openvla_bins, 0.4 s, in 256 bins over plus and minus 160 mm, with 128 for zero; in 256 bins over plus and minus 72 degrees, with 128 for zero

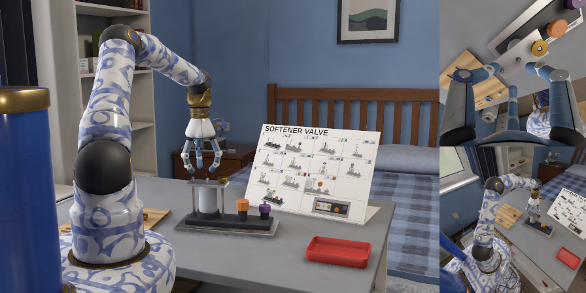R -56 60 1416, 2 98 19, 16 18 -97, 50, tips 0 -33 146, 29 16 147, -29 17 147. Base. Camera 510, -2 -98 -19

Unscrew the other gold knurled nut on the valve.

170 133 121 130 191 141 90 128 128 128 128 128 128 128 128 128 128 128 128
